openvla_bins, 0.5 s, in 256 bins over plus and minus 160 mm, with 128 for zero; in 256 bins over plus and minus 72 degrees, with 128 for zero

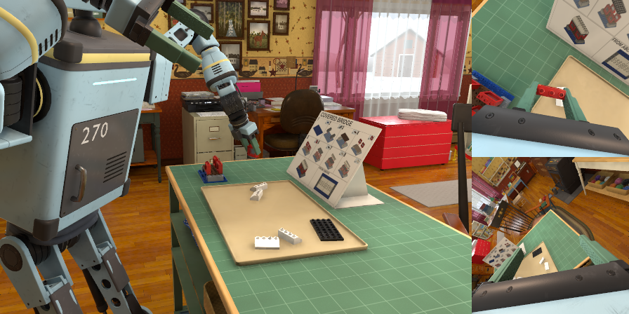R -55 -164 565, 83 49 28, -9 61 -78, 110. L 63 -27 1463, 37 78 50, 60 21 -77, 47. Base. Camera 501, 0 -97 -26

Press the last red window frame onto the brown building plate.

128 128 128 128 128 128 255 58 109 205 127 150 136 86 128 128 128
